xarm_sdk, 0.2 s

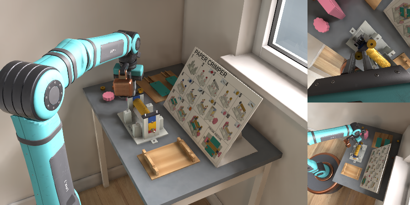R 538 258 138, 0 0 -100, 62 -78 0, 21. Camera -136 -617 903, 54 59 -60, 73 -68 0
arm.set_servo_cartesian([538.5, 257.8, 138.1, 180.0, -0.1, 38.6])
arm.set_gripper_position(165)

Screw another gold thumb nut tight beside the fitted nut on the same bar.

arm.set_servo_cartesian([538.7, 257.8, 138.0, 180.0, 0.0, 37.4])
arm.set_gripper_position(0)
